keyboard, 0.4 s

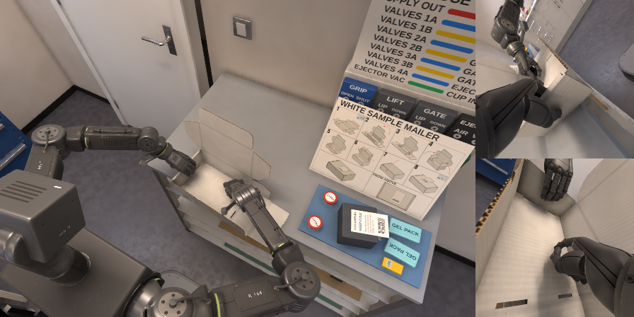R -67 1011 489, -2 100 4, -40 -4 91, 0, tips 27 66 79, 23 92 102, 4 33 53, -8 32 49, -18 31 46. L -250 977 582, 11 97 19, -84 -1 54, 4, tips 14 -38 101, 17 -54 106, 3 -55 106, -10 -56 101, -23 -63 92. Base. Camera 1838, -4 84 55, 100 5 0

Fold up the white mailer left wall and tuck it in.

R> index 0 0 1 L> f2 x4 thumb 0 0 1 index 0 3 -2 ring 0 1 1 little 0 3 0
